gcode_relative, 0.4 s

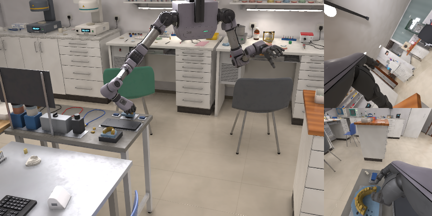R 334 -531 56, -46 26 -85, 65 75 -13, 12, tips 16 28 124, 22 65 126, 5 44 70, -11 41 62, -27 38 56. L 559 338 376, 80 19 -57, -60 25 -76, 96, tips 15 12 123, 26 -105 124, 5 -106 125, -16 -106 122, -40 -102 103. Base. Camera 2347 -725 958, -90 18 -40, 21 98 -3

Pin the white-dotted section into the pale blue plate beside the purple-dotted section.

T1 G91 G1 X0.2 Y0.9 Z12.0 A0.0 B0.0 C0.0 S12.4
T1 M100 (thumb) 0.1 -0.9 -0.4
T1 M100 (middle) 0.0 0.2 2.6
T1 M100 (ring) 0.1 0.0 2.5
T1 M100 (little) 0.0 -0.5 1.0
